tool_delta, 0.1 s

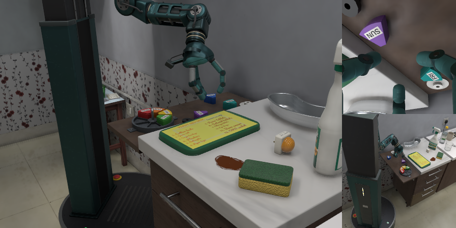R 103 351 1052, 27 95 -18, 61 -2 79, 53, tips 0 -35 152, 30 17 153, -30 17 152. Base. Camera 391, -1 37 93, 100 4 0

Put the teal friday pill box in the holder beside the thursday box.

R481555511497520484501t500500500i500500500m500500500 B500500500
